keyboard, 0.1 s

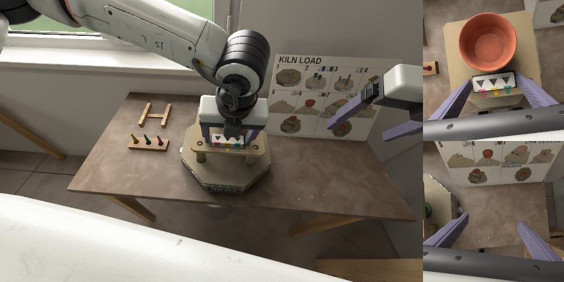R 356 285 250, 9 95 29, 95 0 -30, 112. L 45 353 273, 2 96 28, 100 0 -8, 102. Base. Camera 523, 0 80 60, 100 0 0

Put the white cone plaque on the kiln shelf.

L> r5 s2
